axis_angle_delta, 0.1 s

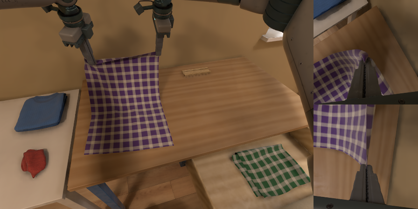R 768 -77 1067, 26 4 -97, 96 7 26, 2. L 721 212 1064, 25 4 -97, 93 -27 23, 2. Base. Head -6 46. Camera 137 -7 1379, 69 -7 -72, -10 -100 0

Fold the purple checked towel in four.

right position: 0.2 -0.1 -0.3; rotation: -0.47 -0.51 -0.72 0.2; gripper: 0.0
left position: 0.3 0.1 -0.1; rotation: 0.83 -0.30 0.48 0.3; gripper: 0.0
base: 0.0 0.0 0.0
